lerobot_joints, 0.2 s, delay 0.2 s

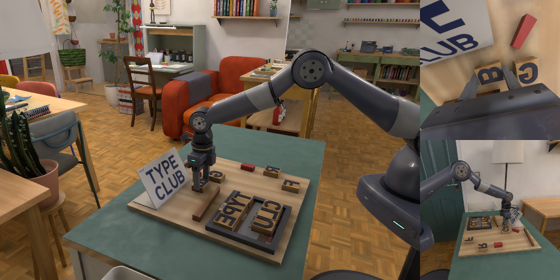R joints 24 70 45 0 65 15, 631 -256 40, 0 0 -100, -62 -78 0, 55. Torso joints 507. Base. Camera 781 550 540, -20 -90 -39, -98 21 2
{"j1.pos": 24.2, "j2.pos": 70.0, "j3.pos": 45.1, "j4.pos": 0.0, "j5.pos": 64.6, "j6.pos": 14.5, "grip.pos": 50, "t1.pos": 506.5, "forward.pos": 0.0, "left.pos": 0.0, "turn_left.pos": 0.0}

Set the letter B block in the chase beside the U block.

{"j1.pos": 23.9, "j2.pos": 67.9, "j3.pos": 46.0, "j4.pos": -0.1, "j5.pos": 65.9, "j6.pos": 13.8, "grip.pos": 41, "t1.pos": 506.6, "forward.pos": 0.0, "left.pos": 0.0, "turn_left.pos": 0.0}
